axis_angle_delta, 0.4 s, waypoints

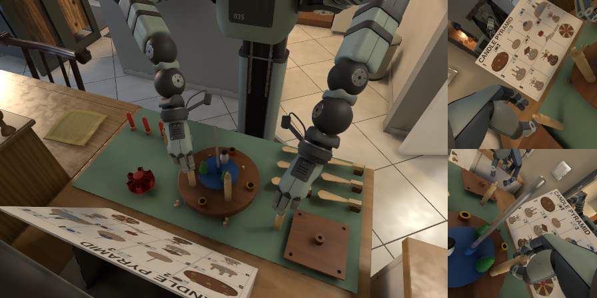R 619 1 121, 6 5 -100, 87 49 7, 8, tips 12 27 104, 20 48 105, 5 48 105, -9 36 47. L 652 249 141, 6 -2 -100, -96 26 -7, 30, tips 12 -18 105, 20 -60 105, 6 -61 106, -8 -33 55. Base. Camera 968 244 646, -61 -25 -75, -36 93 -2

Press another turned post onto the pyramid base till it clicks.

right position: 0.0 -0.1 -1.0; rotation: -0.37 0.89 -0.27 0.1; gripper: 0.0; thumb: 0.1 0.8 -0.2; index: -0.2 -0.6 -0.2; middle: 0.0 -0.2 -0.1; ring: 0.0 0.0 0.0
left position: 0.0 0.0 0.0; gripper: 3.0; thumb: 0.0 0.0 0.0; index: 0.0 0.0 0.0; middle: 0.0 0.0 0.0; ring: 0.0 0.0 0.0
base: 0.0 0.0 0.0
